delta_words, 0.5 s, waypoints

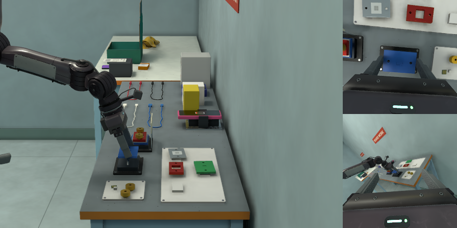R -377 402 1116, 72 7 69, 60 44 -67, 110. L -127 596 1586, 35 94 0, 1 0 -100, 83. Base. Camera 651, 0 29 96, 100 0 0

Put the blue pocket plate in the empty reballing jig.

L down 21 tipaway 0 close 8 B500500500
